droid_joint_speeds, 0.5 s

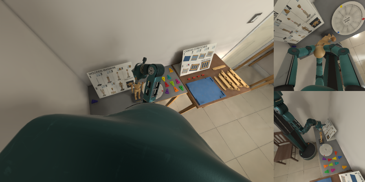R joints -6 18 126 47 -102 149, 451 154 1138, 10 24 -96, -40 -88 -27, 27, tips 0 -22 152, 19 11 152, -19 11 152. Torso joints 830. Base. Head 21 64. Camera 89 21 1704, 42 16 -89, 35 -94 0

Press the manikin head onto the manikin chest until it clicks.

[0.01, -0.04, -0.03, 0.00, 0.04, -0.06, 0.91, 0.000, -0.013, 0.011, 0.016, 0.010, 0.014, -0.016, 0.010, 0.016, 0.000, 0.000, 0.000, 0.000, 0.00, 0.00]
